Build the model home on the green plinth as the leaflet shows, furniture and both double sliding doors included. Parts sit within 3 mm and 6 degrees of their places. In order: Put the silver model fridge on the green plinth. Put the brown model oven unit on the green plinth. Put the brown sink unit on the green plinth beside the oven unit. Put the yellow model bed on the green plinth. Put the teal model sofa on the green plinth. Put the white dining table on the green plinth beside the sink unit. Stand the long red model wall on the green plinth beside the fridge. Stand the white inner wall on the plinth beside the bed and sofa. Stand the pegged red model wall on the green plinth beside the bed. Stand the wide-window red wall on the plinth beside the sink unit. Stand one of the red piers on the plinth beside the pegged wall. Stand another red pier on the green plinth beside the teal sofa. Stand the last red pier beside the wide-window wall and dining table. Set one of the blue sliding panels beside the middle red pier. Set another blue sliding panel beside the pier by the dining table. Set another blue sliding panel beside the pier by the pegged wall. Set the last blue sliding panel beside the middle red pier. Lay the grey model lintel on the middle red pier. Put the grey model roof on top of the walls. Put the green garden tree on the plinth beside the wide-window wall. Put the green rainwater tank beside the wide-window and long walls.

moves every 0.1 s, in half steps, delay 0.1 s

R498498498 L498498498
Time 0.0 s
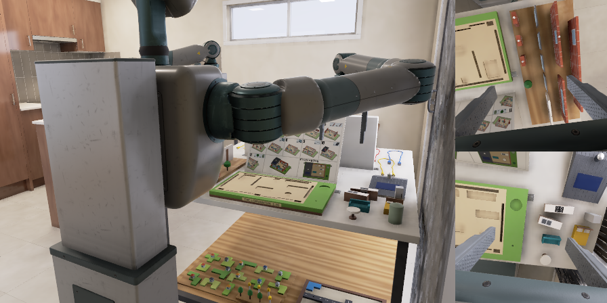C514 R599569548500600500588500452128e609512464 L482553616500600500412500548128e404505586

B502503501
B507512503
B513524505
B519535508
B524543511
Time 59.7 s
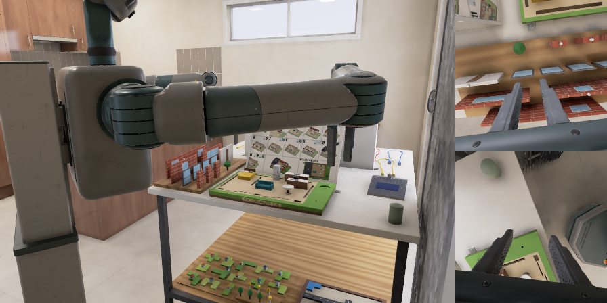C514 R585578506500600500416500446066e562519424 L478584634500600500463500407032e395522625

L426512513500400500500
L427514511500400500500
L427516511500400500500
L427518509498400500500
L429524509498402500500
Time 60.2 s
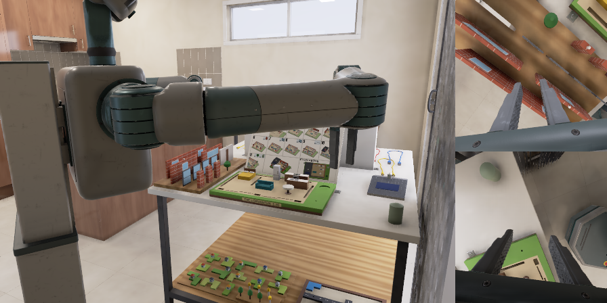C514 R585579505500600499416500446066e562520423 L462587637501600500540500408032e378523623

L431532509500404500500
L439540509500418502500
L456544506500438500500
L473536501500464500500
L488520500500484500500
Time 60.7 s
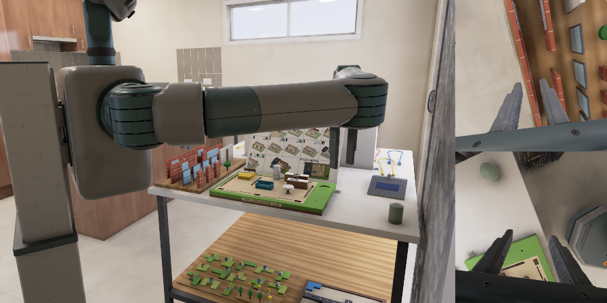C514 R585579505500600499416500446066e562520423 L448597639501600500588499452032e364525620

L496506497
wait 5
L500496498
hold
hold
L500516498
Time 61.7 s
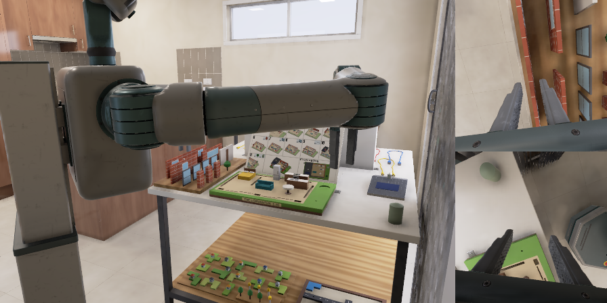C514 R586579505500600499416500446066e562520423 L448598639500600500589500454032e364525620

L501536496
L499550496
L498548498
L498532498
hold
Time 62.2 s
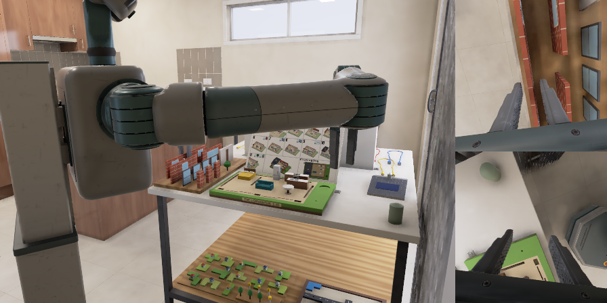C514 R586579505500600499416500446066e562520423 L448606639500600500589500454032e365527620

R499498496
hold
hold
L500496498500500500468
hold
hold
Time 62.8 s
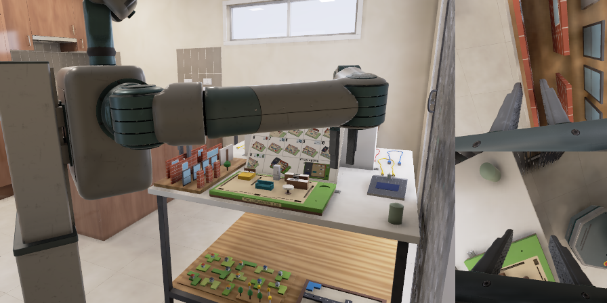C514 R586579504500600499416500446066e562520423 L448608639500600500589500454028e365527620

hold
hold
L500484498
L500468498
L503436496
Re497502506 L505408493502502500500e504478501
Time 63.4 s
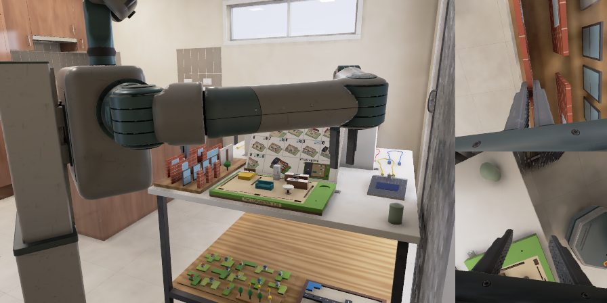C514 R586579505500600499416500446066e562520423 L448606640500600500589500454008e365527620

L516382489502508500500
L532370482500516500500
L556374472500528500500
L576384463500536500500
L596404453500546500500
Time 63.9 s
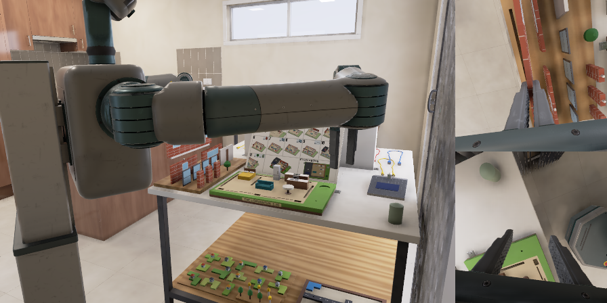C514 R585579504500600499416500446066e562520423 L454581637501600500584499446008e370522621

L610422447500552500500e617472516
L621444443502558500500e630468510
L627460440502560500500
L630478439502560498500
L630490437500562498500
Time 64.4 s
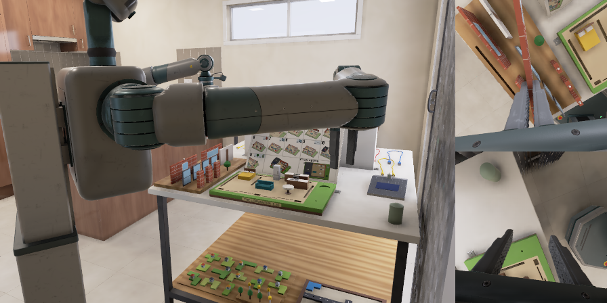C514 R586579504500600499416500446066e562520423 L479565626499600500555500416008e396516625

L630502439500562498500
L630510439500562498500
L630520439500560498500
L630526439500560498500
L627534440500560498500
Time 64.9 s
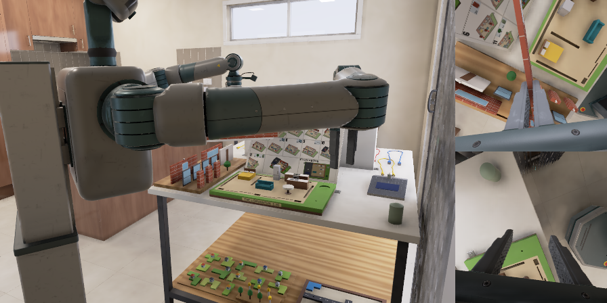C514 R586579504500600499416500446066e562520423 L509566613499600500509500400008e426515621

L625544442502558498500e622512448
L620554445502556498500
L609564449500552498500
L581578460500538498500
L549586477500524498500
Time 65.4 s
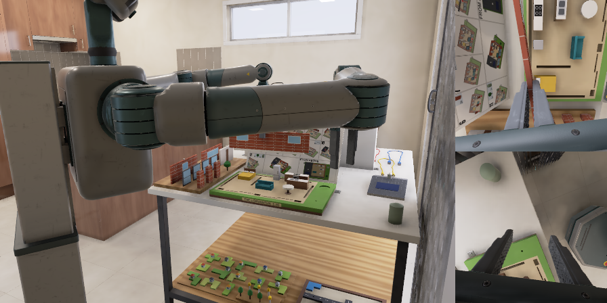C514 R586579504500600499416500446066e562520423 L537577600499600500464499407008e453518609

L520588492
L504584499
L498568500500500498500
L496550499
L498526500
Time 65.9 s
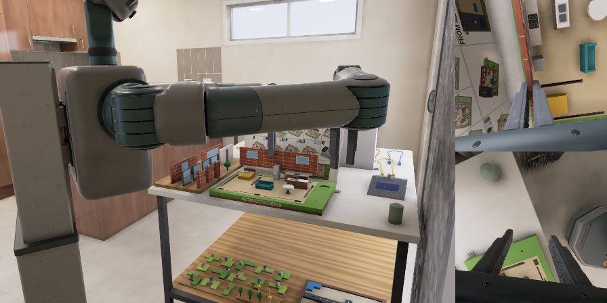C514 R586579504500600500416500446066e562520423 L544597598499600500454500411008e459528606

hold
hold
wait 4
L496496499
hold
hold
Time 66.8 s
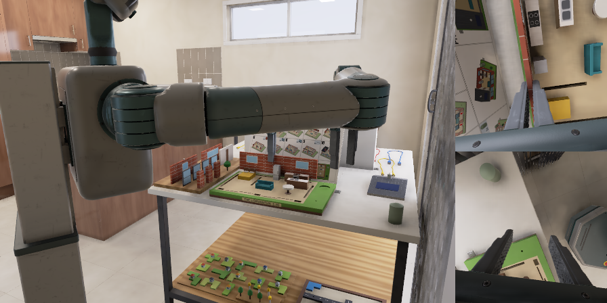C514 R586579504500600500416500446066e562520423 L544601598500600500454500411008e459530606

hold
L498498498499500496500
L499502496497500493500
L498506498
L498508498
L498506500
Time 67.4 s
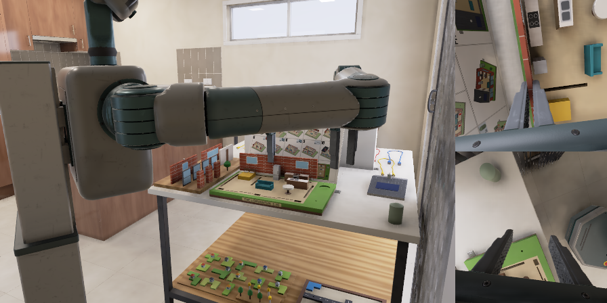C514 R586579504500600500416500446066e562520423 L544602598503600499454500411008e457531607

L496504499
L494500501
L491500502
L494502501
L496504499502500502500
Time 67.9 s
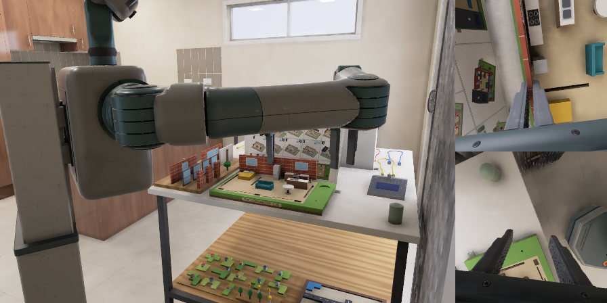C514 R586579504500600500416500446066e562520423 L543603598503600499454500411008e456532607

L498506498503500505500
L498506498
L498504498501500504500
L498504500
hold
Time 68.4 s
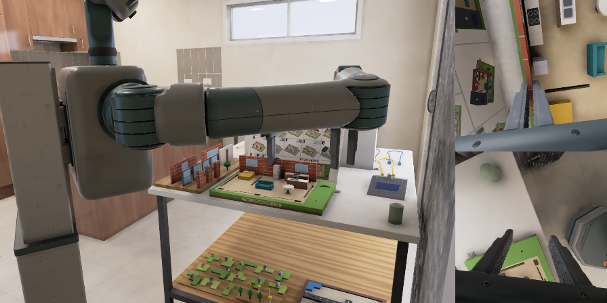C514 R586579504500600500416500446066e562520423 L544604598501600500454500411008e458532606

hold
hold
L496498499502500500524
hold
L498498498
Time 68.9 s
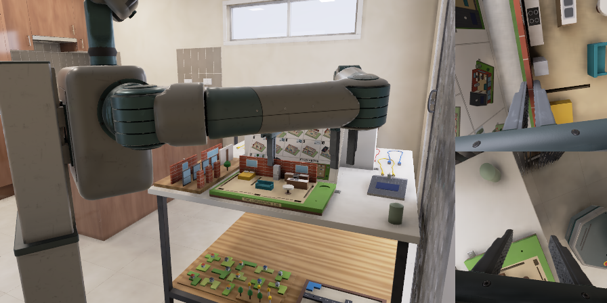C514 R586579504500600500416500446066e562520423 L543605598500600500454500411025e458532606

hold
L500494498
L498474498
L496448501500498500500
L488426512500490500500
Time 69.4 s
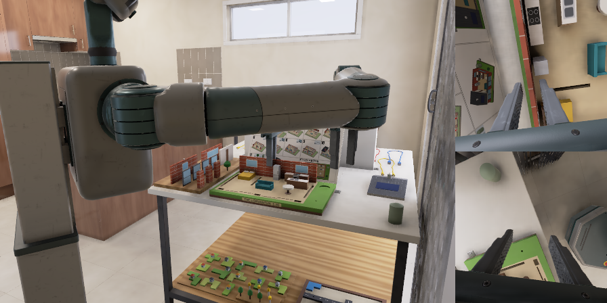C514 R586579504500600500416500446066e562520423 L544603598500600500454500411032e458530606

L476418530500480500500
L456428561500460500500
L438446592500442500500
L424464612500430500500
L421476617500426500500
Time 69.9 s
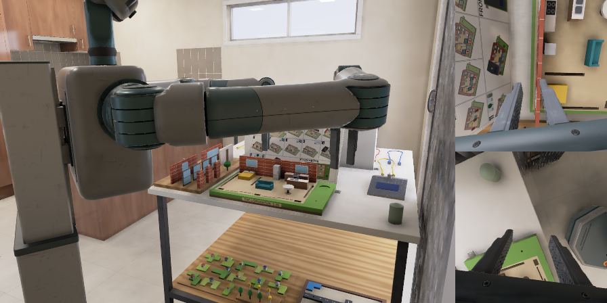C514 R586579504500600500416500446066e562520423 L537589608500600501475500403032e451524610

L419484617500424500500
L419490617500424500500
L419496617500424500500
L419502617500424500500
L421508617502424500500
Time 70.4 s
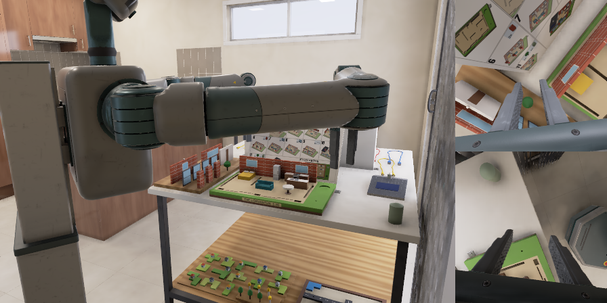C514 R586579504500600500416500446066e562520423 L519585635500600500534500406032e435523618

L421514617502424500500
L421522615502426500500
L427534606502430500500
L442546581502446500500
L464556550502466500500
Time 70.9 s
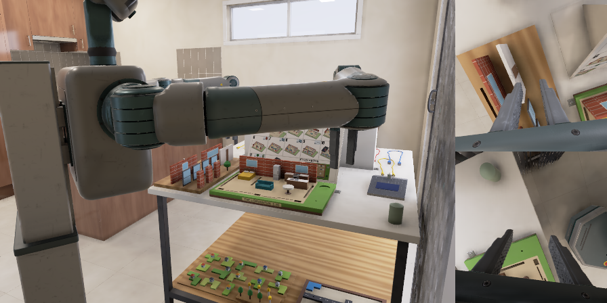C514 R586579504500600500416500446066e562520423 L501590662500600499581500441032e425525621

L484558521
L495558505
L498552498e509520494
L498544498
L498526498
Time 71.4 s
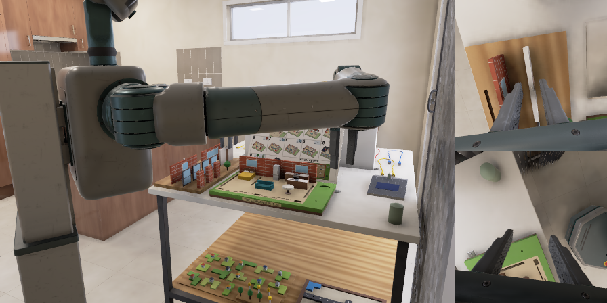C514 R586579504500600499416500446066e562520423 L496604668500600500589500454032e425531621

L499512496
hold
hold
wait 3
L501496496
hold
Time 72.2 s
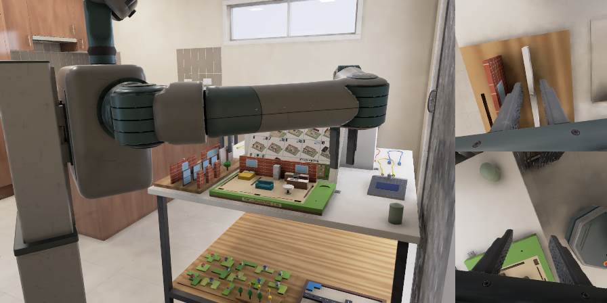C514 R586579504500600499416500446066e562520423 L496607668500600500589500453032e425532621

hold
hold
L499496496500498500468
hold
hold
L498496498
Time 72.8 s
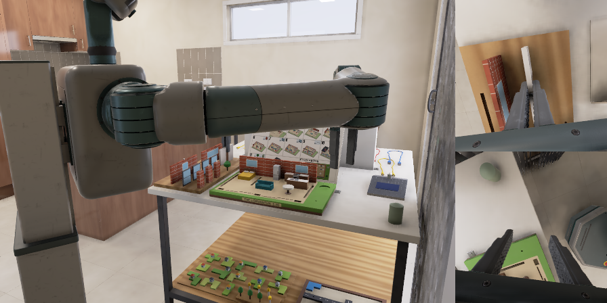C514 R586579504500600499416500446066e562520423 L497607668500600500589500454007e425532621

L498494498
L498482498
L499466494
L503438486
L508414471
L519400441
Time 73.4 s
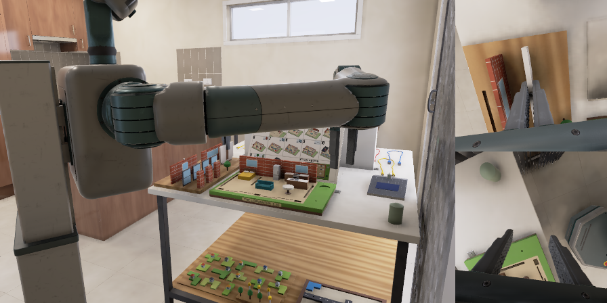C514 R586579504500600499416500446066e562520423 L497602668500600500589500454007e425530621

L527402409
L536416385
L540430371
L544446366
L546454362
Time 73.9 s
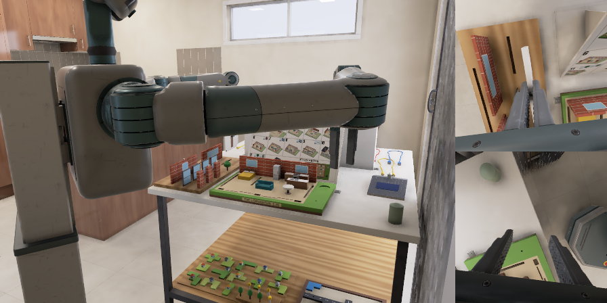C514 R586579504500600499416500446066e562520423 L504583648500600501589500454007e422522622

L547462358e541482487
L547468356
L547474356
L547482356
L547490356
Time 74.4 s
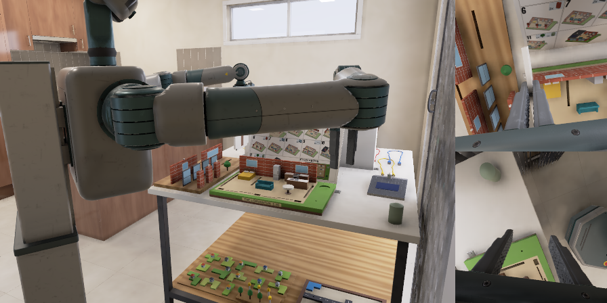C514 R586579504500600499416500446066e562520423 L515575618500600501589500454007e430518620

L545502358
L540522371
L535544391
L521566431
L508582467
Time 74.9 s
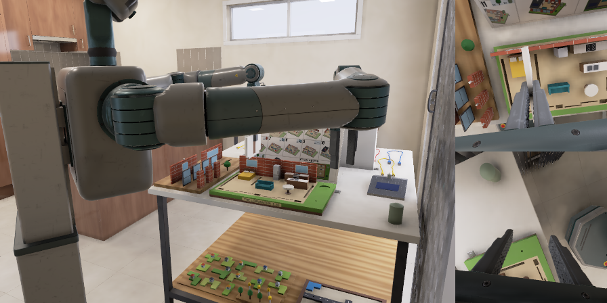C514 R586579504500600500416500446066e562520423 L525577588500600501589501454007e445520614

L501588494
L498586500
L498570500e500534498
L498550500e500524498
L498526500e505512497
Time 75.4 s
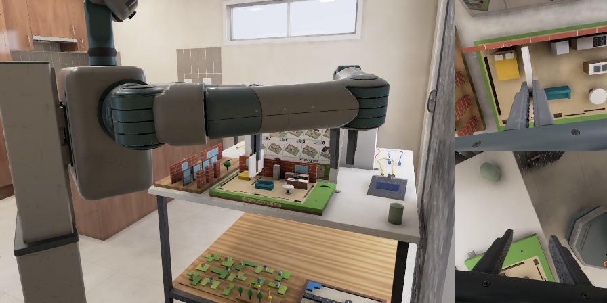C514 R586579504500600499416500446066e562520423 L526597584500600500589500454007e446529613

hold
L498500498
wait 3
L498498500
hold
hold
L498502502505500497500
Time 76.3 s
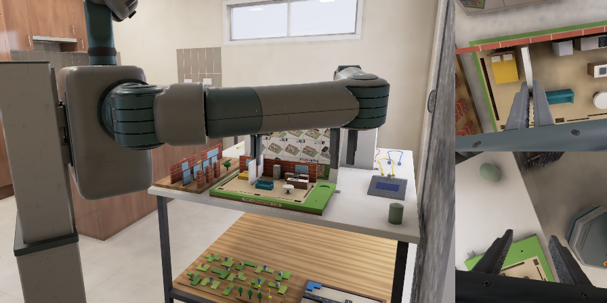C514 R586579504500600500416500446066e562520423 L526600584500600500589500454007e446531613

L499506504509500496500
L500510502507500495500
L500510500
L498508500
L496506497
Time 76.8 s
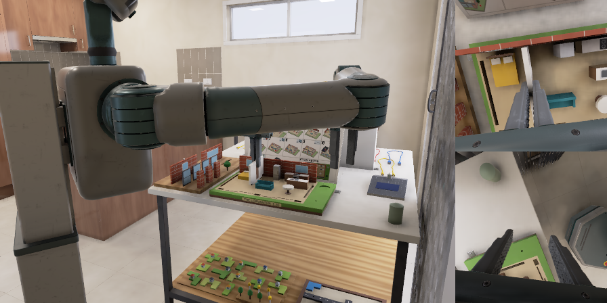C514 R586579504500600500416500446066e562520423 L527603585502600504589500454007e446532613

L497502495502500498500
L495498493504500499500
L497498495
L498502498498500502500
L500504502493500503500
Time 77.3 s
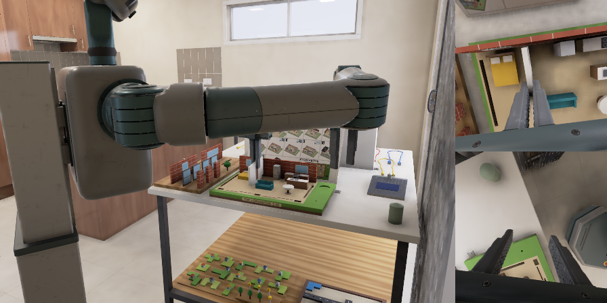C514 R586579504500600500416500446066e562520423 L526603584503600505589500454007e445532613

L501506504491500504500
L502506502493500503500
L500504502
L500502500
L498500500500500500500
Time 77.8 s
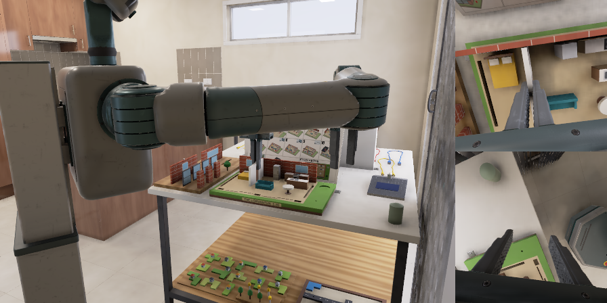C514 R586579504500600500416500446066e562520423 L527605585500600500589500454007e446533613

hold
hold
L498500498500500500525
hold
hold
hold
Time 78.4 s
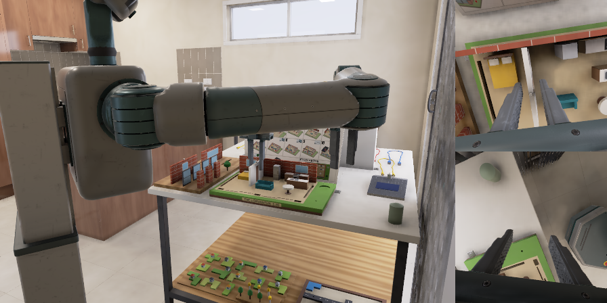C514 R586579504500600500416500446066e562520423 L527605585500600500589500454032e446533613

L498494500
L498472500
L498448500
L494424501
L481416505
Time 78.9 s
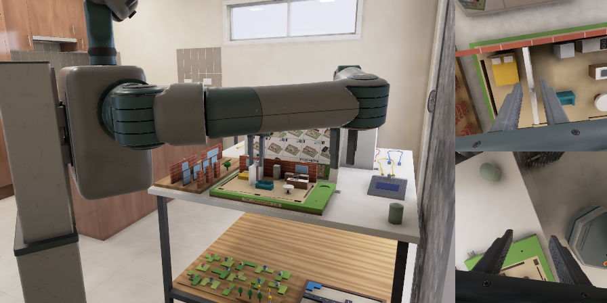C514 R586579504500600500416500446066e562520423 L527600585500600500589500454032e446531613

L444424516
L405440529
L377458540
L366472544e376486542
L361486545e367492534
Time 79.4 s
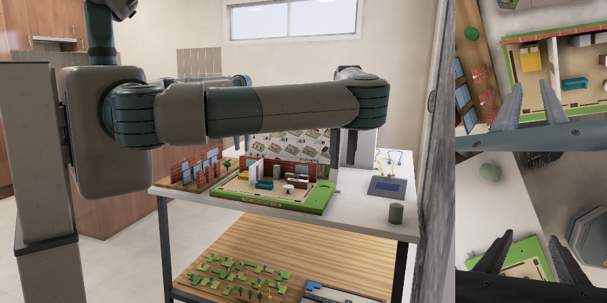C514 R586579504500600500416500446066e562520423 L509586591501600500589499454032e432524619

L361494545e367496526
L361502545e362502519
L364506544
L364512544
L364518544
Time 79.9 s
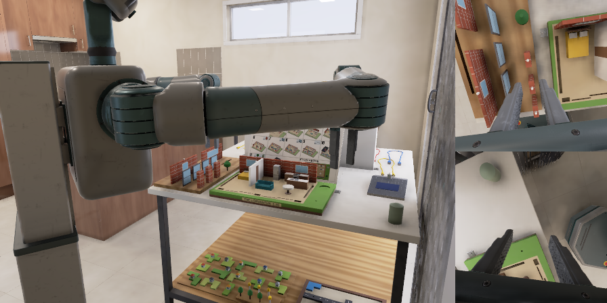C514 R586579504500600500416500446066e562520423 L478585601501600500589499454032e399523625

L368528542
L377538538
L407550527
L440558517
L472562507
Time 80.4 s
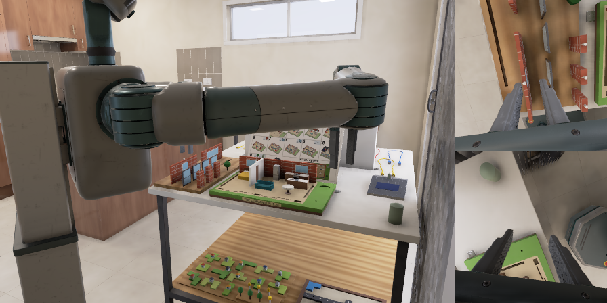C514 R585579504500600500416500446066e562520423 L452594610501600500589499454032e368525621

L489558502
L498552500
L498544498
L499528496
hold
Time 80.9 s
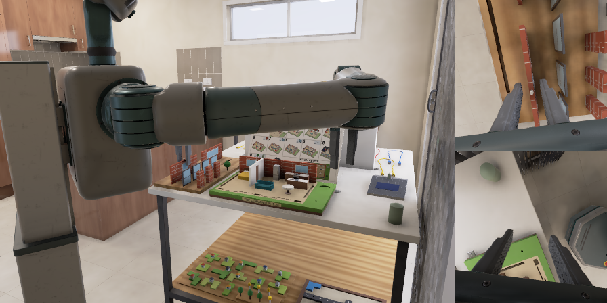C514 R586579504500600499416500446066e562520423 L450607611500600500589500454032e365527620

L500500498
L500498498
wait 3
L498498498502500500468
hold
hold
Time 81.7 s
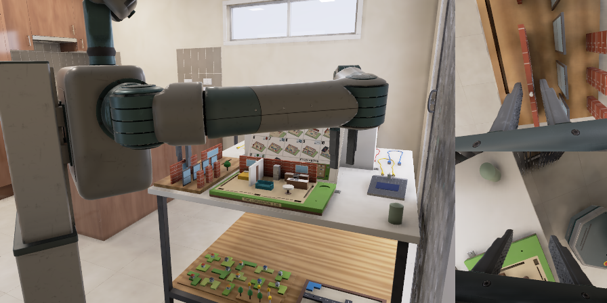C514 R586579504500600499416500446066e562520423 L450608611500600500589500454027e366528620

L498496498500500500500
L498490498
L498478498
L503456496
L509428494
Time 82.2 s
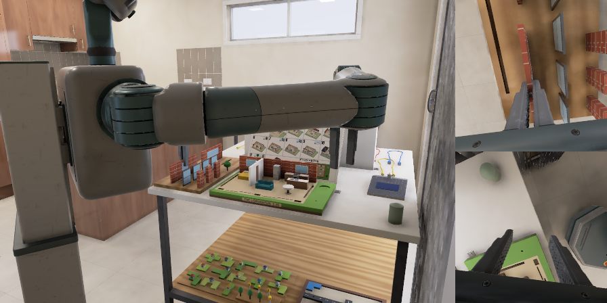C514 R586579504500600499416500446066e562520423 L450607611500600500589500454007e366528620

L527406485
Re497502506 L554398473e564480516
L580402462
L600414454
L612430448
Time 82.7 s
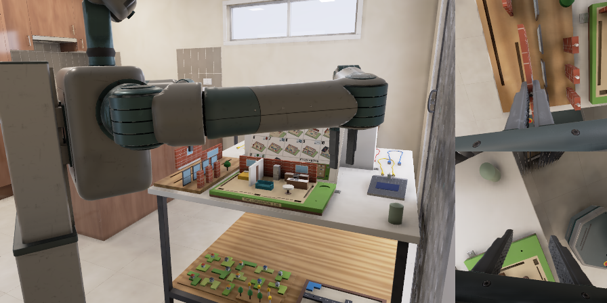C514 R585579504500600499416500446066e562520423 L458588607500600500589500454007e375524622

L616444445
L621458443
L625472442
L616498446
L596528455e607508483
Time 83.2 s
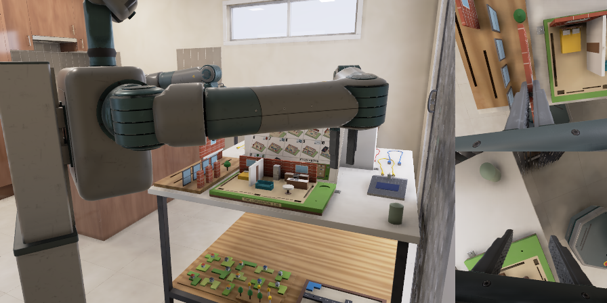C514 R586579504500600499416500446066e562520423 L485576596499600500589501454007e406520625

L563556469e567522488
L530574483e534532492
L507582495e509540498
L498586500e502540498
L498574500
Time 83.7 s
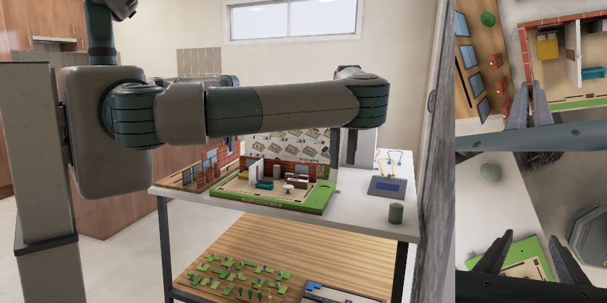C514 R586579504500600500416500446066e562519423 L499588590499600500589501454007e421525622

L498558498
L498534498
L496516497
hold
hold
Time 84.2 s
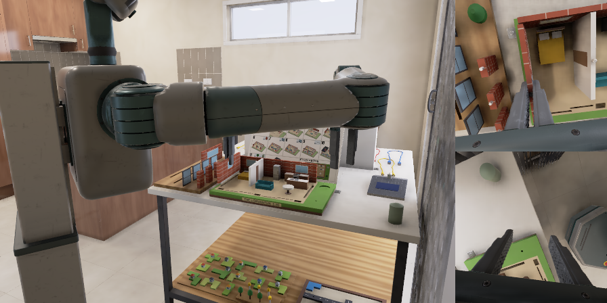C514 R586579504500600499416500446066e562519423 L499601590500600500589500454007e420531622

hold
L502500500502500498500
L504504503507500497500
L502508502
L500510500
L498508498500500498500
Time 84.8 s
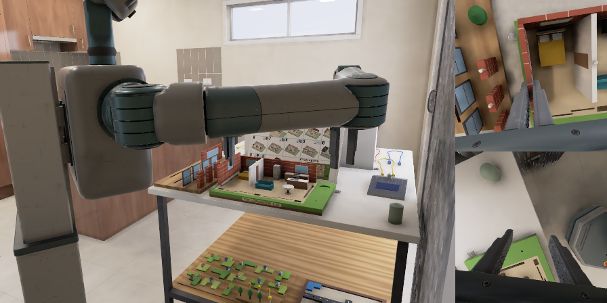C514 R586579504500600499416500446066e562519423 L499602590501600503589500454007e421531622

hold
L497500495
L495498493
L497500495
L498504498
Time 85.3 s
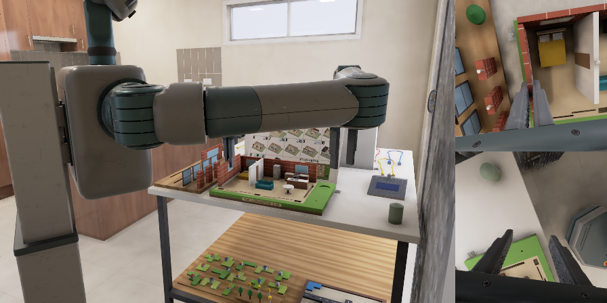C514 R586579504500600499416500446066e562519423 L499603590502600503589500454007e420532622

L500506500497500504500
L500506502495500503500
L500504502495500503500
L500504500
hold
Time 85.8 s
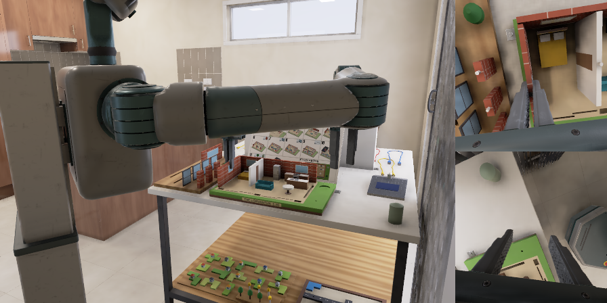C514 R586579504500600499416500446066e562519423 L499605590500600501589500454007e420533622

L500500498500500500500
hold
hold
L498500500500500500525
hold
hold
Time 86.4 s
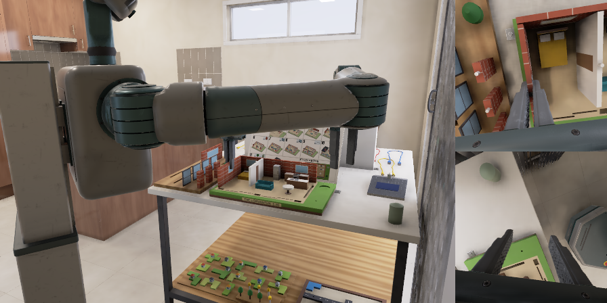C514 R586579504500600500416500446066e562519423 L500605591500600500589500454016e421533622

hold
L500492498
L500474498
L500450498
L498428500
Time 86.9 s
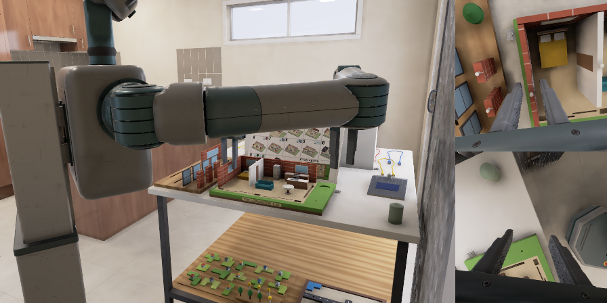C514 R586579504500600499416500446066e562519423 L500604591500600500589500454032e421532622

L494418509
L486424544
L476438583
L467456612e447478510
L462472625e443484510
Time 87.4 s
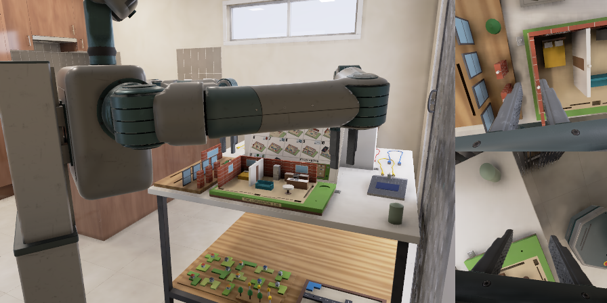C514 R586579504500600500416500446066e562519423 L498588598500600500589500454032e416526623

L463484629e450490507
L463494629
L463500629
L463506631
L463512629
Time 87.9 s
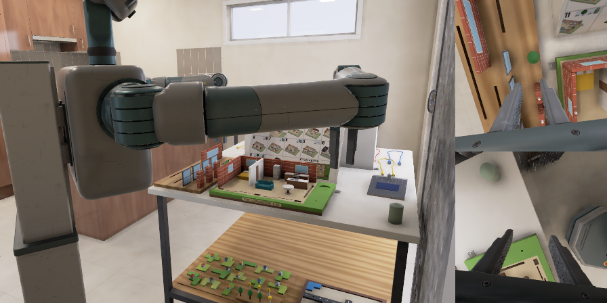C514 R586579504500600500416500446066e562519423 L489585627500600499589500454032e404524625

L463518629
L464526628
L467536620
L474548597
L481558568
